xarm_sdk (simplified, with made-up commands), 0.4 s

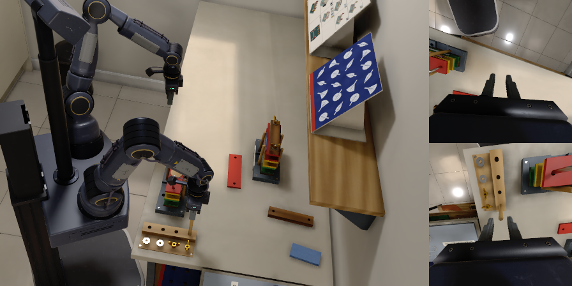R 346 -295 165, 0 0 -100, 50 87 0, 30. L 430 202 242, 0 0 -100, 26 96 0, 24. Base. Camera -122 -1137 1535, 35 59 -72, 91 -39 13
right.set_servo_cartesian([346.1, -295.1, 165.5, -179.8, -0.1, 150.0])
right.set_gripper_position(229)
left.set_servo_cartesian([429.6, 201.9, 241.7, 179.9, 0.0, 164.7])
left.set_gripper_position(182)
base.move(0.0, 0.0, 0.0)

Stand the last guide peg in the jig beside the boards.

right.set_servo_cartesian([346.2, -293.9, 139.4, -180.2, 0.1, 150.5])
left.set_servo_cartesian([429.7, 201.7, 241.7, 179.9, 0.0, 164.7])
